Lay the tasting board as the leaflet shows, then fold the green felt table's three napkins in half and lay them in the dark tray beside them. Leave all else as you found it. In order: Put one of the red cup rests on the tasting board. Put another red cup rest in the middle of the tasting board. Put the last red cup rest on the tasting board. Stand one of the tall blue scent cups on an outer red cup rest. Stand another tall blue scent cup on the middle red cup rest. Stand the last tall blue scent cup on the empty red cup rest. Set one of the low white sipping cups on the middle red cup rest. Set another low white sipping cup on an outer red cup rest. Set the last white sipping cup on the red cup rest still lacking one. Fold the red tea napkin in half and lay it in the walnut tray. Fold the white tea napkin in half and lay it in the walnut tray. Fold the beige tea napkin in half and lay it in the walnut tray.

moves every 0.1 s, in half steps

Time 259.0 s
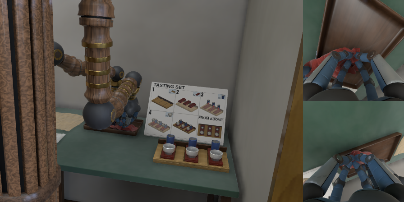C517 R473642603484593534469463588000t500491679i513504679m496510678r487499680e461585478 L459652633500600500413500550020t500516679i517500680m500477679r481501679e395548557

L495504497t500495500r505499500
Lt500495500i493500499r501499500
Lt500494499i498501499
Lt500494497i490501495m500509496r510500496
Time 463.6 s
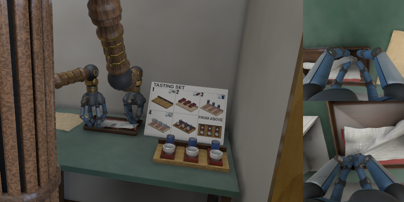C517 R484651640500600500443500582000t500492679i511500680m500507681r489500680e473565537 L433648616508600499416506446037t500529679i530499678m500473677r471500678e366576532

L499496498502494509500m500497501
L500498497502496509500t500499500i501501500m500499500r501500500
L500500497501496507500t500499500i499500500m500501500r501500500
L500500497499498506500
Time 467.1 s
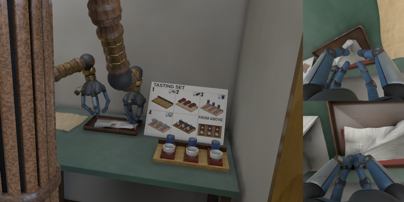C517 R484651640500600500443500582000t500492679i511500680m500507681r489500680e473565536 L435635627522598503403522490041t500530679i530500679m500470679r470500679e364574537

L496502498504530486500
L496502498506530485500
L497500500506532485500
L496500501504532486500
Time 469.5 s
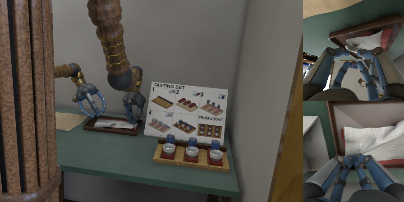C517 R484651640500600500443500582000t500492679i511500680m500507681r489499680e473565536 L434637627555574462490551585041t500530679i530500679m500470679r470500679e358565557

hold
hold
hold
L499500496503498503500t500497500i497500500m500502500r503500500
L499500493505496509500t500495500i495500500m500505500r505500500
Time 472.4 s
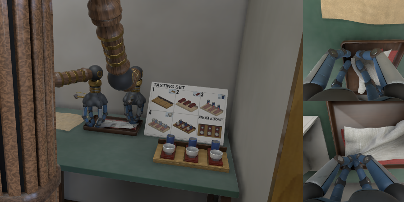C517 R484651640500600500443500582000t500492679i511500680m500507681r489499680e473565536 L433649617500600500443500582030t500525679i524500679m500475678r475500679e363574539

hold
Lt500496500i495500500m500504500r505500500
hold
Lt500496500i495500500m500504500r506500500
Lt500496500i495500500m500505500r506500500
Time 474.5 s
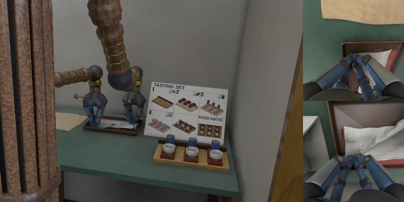C517 R484651640500600500443500582000t500492679i511500680m500507681r489500680e473565536 L433649617500600500443500582001t500509681i509499683m502488684r490500684e363574539

hold
hold
Li449500462
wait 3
L498494501
L498488501499500496500
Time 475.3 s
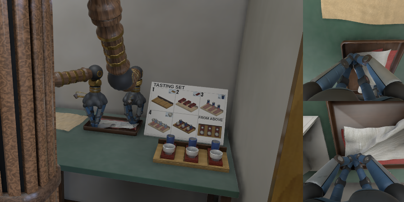C517 R484651640500600500443500582000t500492679i511500680m500507681r489500680e473565536 L433649617501600500443501582000t500509681i509500683m502489684r490501684e363574539

L498482504499500493500
L495478507500500490500
L496472511497500487500
L496470514496500485500
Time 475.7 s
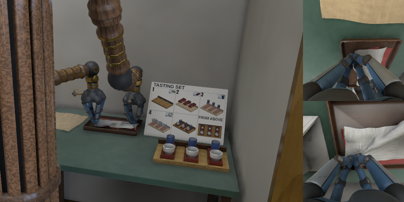C517 R484651640500600500443500582000t500492679i511500680m500507681r489499680e473565536 L433644619509600498443507582000t500509681i509500683m502489684r490501684e361574539

L496470521499500486500
L496474524499500486500
L497476525497500487500
L496480527498500488500
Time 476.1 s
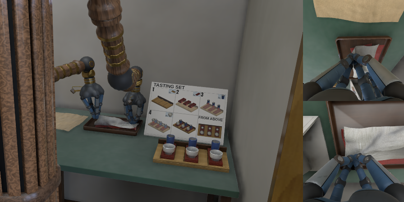C517 R484651640500600500443500582000t500492679i511500680m500507681r489499680e473565537 L432638625519598497444514582000t500509681i509500683m502489684r490501684e360574541

L496484527500500490500
L496488521498500491500
L497490515498500494500
L498492510499500496500
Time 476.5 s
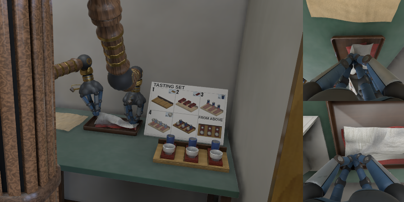C517 R484651640500600500443500582000t500492679i511500680m500507681r489499680e473565536 L432636629525597495445518582000t500509681i509500683m502489684r490501684e359572544

hold
hold
hold
hold
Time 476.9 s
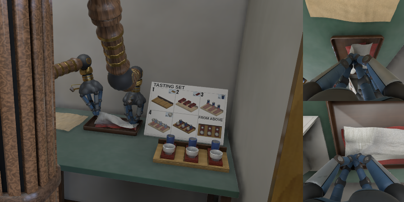C517 R484651640500600500443500582000t500492679i511500680m500507681r489499680e473565536 L432636630525597495445518582000t500509681i509500683m502489684r490501684e359572544

hold
hold
L498498504
L499498511
L499496518
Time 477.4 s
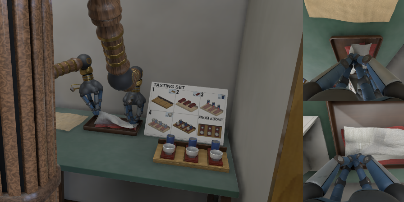C517 R484651640500600500443500582000t500492679i511500680m500507681r489499680e473565536 L432636631525597495445518582000t500509681i509500683m502489684r490501684e359571545

L499496521
L500494528502500499500
L499496534e517480530
L499498537
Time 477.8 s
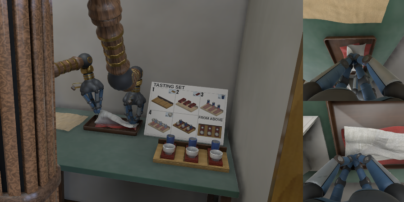C517 R484651640500600500443500582000t500492679i511500680m500507681r489499680e473565536 L432635637525597496445518582000t500509681i509500683m502489684r490501684e361568550

L502500534
L502502532
L500502526
L499500518
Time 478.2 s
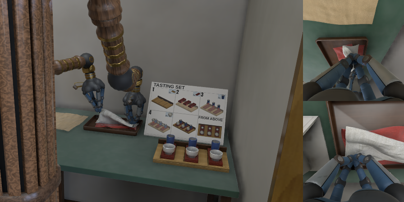C517 R484651640500600500443500582000t500492679i511500680m500507681r489499680e473565536 L433636645525597495445518582000t500509681i509500683m502489684r490501684e364564556

L499500511
L499498506
hold
L499498498
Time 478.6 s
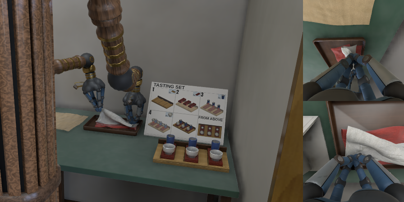C517 R484651640500600500443500582000t500492679i511500680m500507681r489499680e473565536 L433636646525597496445518582000t500509681i509500683m502489684r490501684e364563558

hold
hold
L499502498
L499506498
L497512497
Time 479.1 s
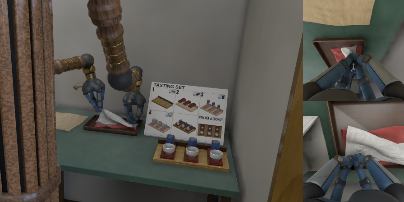C517 R484651640500600500443500582000t500492679i511500680m500507681r489499680e473565536 L433638647525597496445518582000t500509681i509500683m502489684r490501684e364563558

L496516495
L495520494
L497522493500498500500
L497522490500498503500
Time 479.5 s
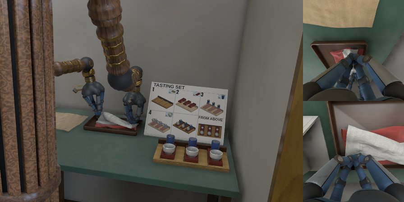C517 R484651640500600500443500582000t500492679i511500680m500507681r489499680e473565536 L432642645525597496445518581000t500509681i509500683m502489684r490501684e364563557

L497520487501500504500
L496518485502500506500
L496516483502500509500
L496512483502500512500
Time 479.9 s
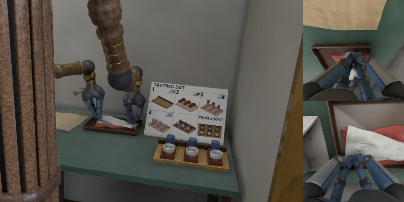C517 R484651640500600500443500582000t500492679i511500680m500507681r489499680e473565536 L431646642520598496444514581000t500509681i509500683m502489684r490501684e364564556

L496508483503500513500
L497506484503500510500
L499506486502500509500
L498504488501500507500
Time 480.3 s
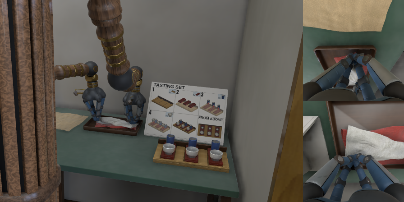C517 R484651640500600500443500582000t500492679i511500680m500507681r489499680e473565536 L431648640512599498443509582000t500509681i509500683m502489684r490501684e365565554

L498500491
L498500494500500503500
hold
hold
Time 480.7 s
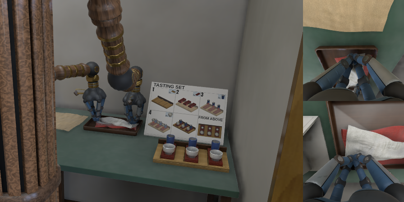C517 R484651640500600500443500582000t500492679i511500680m500507681r489499680e473565536 L431649639510599498443508582000t500509681i509500683m502489684r490501684e366565554

hold
Lt500468477i452500465m498549465r548499466
Lt500480485i466500478m498538474r535499477
L497498497501500502500t500500495i492500490m498511489r508499492
L496496495503500503500t500514499i507500493m498488495r494499493
L498496494501500504500t500515500i511499493m498482497r490498493
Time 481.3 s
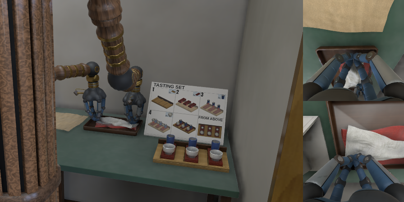C517 R484651640500600500443500582000t500492679i511500680m500507681r489499680e473565536 L430648638509600499442506582012t500517679i511500678m501485680r488501679e366565553

L497498497501500504500t500513501i521500498m498480498r480498497
L497498497i516500502m499489499r484499501
L499498496503502503500i508500502m500499499r492500502
L499496496i500500501r500500501
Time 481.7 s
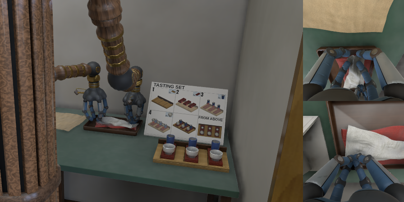C517 R484651640500600500443500582000t500492679i511500680m500507681r489499680e473565536 L430648638506600500443504582035t500526679i528500678m500472678r472500678e366565553

L497498497i498500501
L497498497498500501500
hold
L499498498
